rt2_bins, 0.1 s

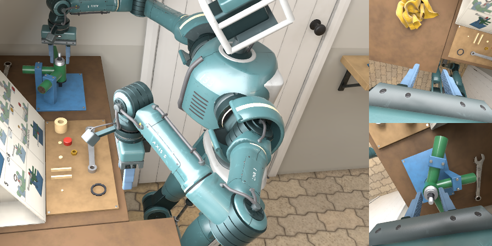R 484 -409 137, 0 0 -100, 100 -9 0, 41. L 356 280 294, 0 0 -100, 1 -100 0, 56. Base. Camera 496 950 1040, -27 -72 -64, -96 22 16

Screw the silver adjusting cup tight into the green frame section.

0 128 128 128 128 128 146 253 128 128 128 128 128 128 126 128 128 128
